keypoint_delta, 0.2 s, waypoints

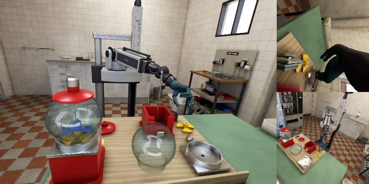R 256 276 653, -2 67 -74, 100 -4 -6, 44, tips 15 18 122, 23 77 123, 6 76 123, -9 31 78, -18 32 70. Base. Camera 401, 2 32 95, 100 -6 0

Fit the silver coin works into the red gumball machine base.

R477493495529512505520512522t500505499i500496499m500498500r500499498l501500499 B500500500
